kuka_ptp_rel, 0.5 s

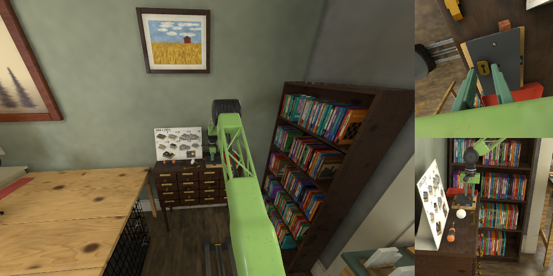R joints 10 50 81 0 49 -88, 983 -166 65, 0 0 -100, 98 -21 0, 31. Torso joints 632. Camera 28 168 744, 86 -26 -43, -29 -96 0

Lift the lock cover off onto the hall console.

PTP_REL {A1 0.02, A2 0.80, A3 0.57, A4 0.00, A5 -1.39, A6 -0.02}
